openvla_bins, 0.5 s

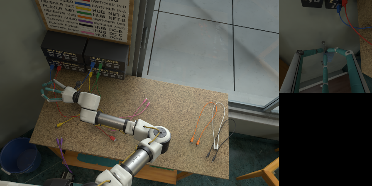R -495 -24 1224, -91 -21 36, -4 90 44, 17, tips 0 -15 200, 13 7 200, -13 7 199. Base. Camera 1419, 8 -44 -89

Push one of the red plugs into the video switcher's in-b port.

128 113 151 128 194 154 25 128 128 128 128 128 128 128 128 128 128 128 128
